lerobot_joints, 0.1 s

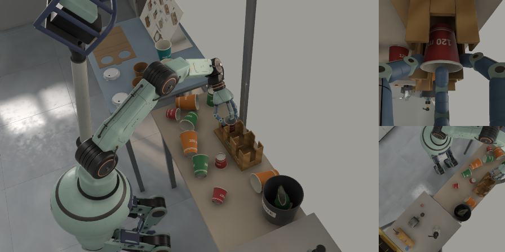R joints -38 47 69 -48 78 70, 525 221 96, 22 -64 -74, 94 -6 34, 34, tips 0 -35 147, 30 17 147, 5 -3 135. Torso joints 148. Base. Camera 249 -868 1437, 5 63 -77, 99 -15 -6
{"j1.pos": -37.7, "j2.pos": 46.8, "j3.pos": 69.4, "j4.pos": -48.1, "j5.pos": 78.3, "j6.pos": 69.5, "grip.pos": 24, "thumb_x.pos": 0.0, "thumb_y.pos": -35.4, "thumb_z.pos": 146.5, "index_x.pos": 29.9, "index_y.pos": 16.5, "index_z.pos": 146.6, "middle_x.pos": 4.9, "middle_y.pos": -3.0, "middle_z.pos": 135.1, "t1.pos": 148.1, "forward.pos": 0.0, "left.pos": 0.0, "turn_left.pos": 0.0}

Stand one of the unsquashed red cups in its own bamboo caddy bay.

{"j1.pos": -37.7, "j2.pos": 46.7, "j3.pos": 69.5, "j4.pos": -48.0, "j5.pos": 78.2, "j6.pos": 69.5, "grip.pos": 22, "thumb_x.pos": 0.0, "thumb_y.pos": -41.3, "thumb_z.pos": 145.4, "index_x.pos": 33.9, "index_y.pos": 16.6, "index_z.pos": 145.6, "middle_x.pos": 4.7, "middle_y.pos": -2.3, "middle_z.pos": 134.7, "t1.pos": 148.1, "forward.pos": 0.0, "left.pos": 0.0, "turn_left.pos": 0.0}
